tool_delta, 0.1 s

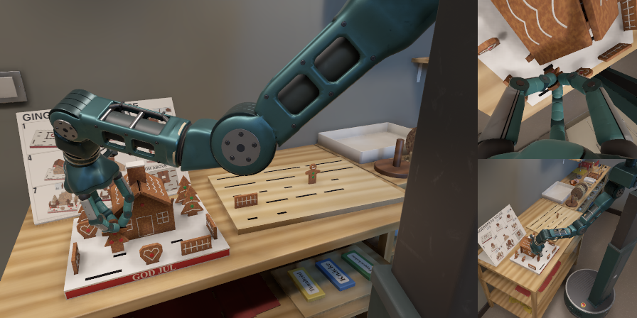R -253 346 562, 23 97 9, 77 -12 -63, 4, tips 0 -11 152, 8 5 152, -9 5 152. Base. Camera 448, -1 36 93, 100 2 0

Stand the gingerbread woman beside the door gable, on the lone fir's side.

R501499503500500501496t499511494i491493495m511489492 B500500500
